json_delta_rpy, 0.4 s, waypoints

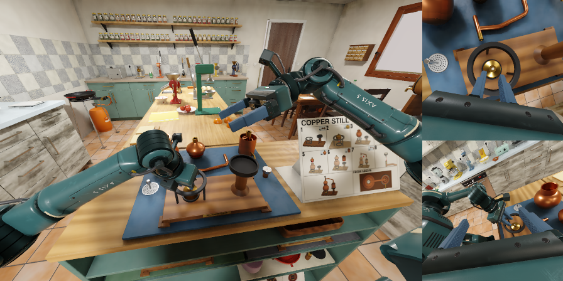R 403 -154 330, 7 91 -41, 97 -16 -18, 110. L 440 -39 111, 34 -25 -91, -59 -81 0, 27. Base. Head -17 31. Camera 116 -26 458, 82 -24 -51, -28 -96 0

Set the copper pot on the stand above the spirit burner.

{"right": {"position": {"x": 1.0, "y": -0.5, "z": -1.1}, "rotation": {"roll": 0.1, "pitch": -0.4, "yaw": -0.5}}, "left": {"position": {"x": -6.5, "y": 6.1, "z": 20.0}, "rotation": {"roll": 0.2, "pitch": -0.1, "yaw": -0.1}}, "base": {"forward": 0.1, "left": 0.1, "turn_left": 0.0}}
